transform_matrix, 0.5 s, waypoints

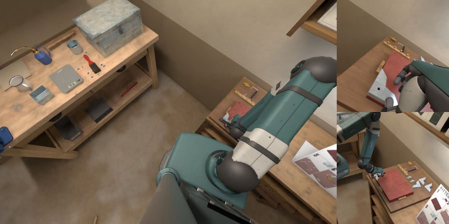R 393 -61 54, 8 14 -99, 89 -45 1, 20, tips 16 23 106, 17 73 107, 6 43 72. Camera -8 196 907, 33 15 -93, 41 -91 0
matrix: 0.441 0.893 0.084 0.393 0.882 -0.449 0.143 -0.061 0.165 0.011 -0.986 0.054; gripper: 0.020; thumb: 0.016 0.023 0.106; index: 0.017 0.073 0.107; middle: 0.006 0.043 0.072

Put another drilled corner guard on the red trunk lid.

matrix: 0.481 0.877 0.024 0.516 0.877 -0.481 0.009 -0.216 0.020 0.017 -1.000 0.075; gripper: 0.019; index: 0.017 0.070 0.108; middle: 0.006 0.043 0.074
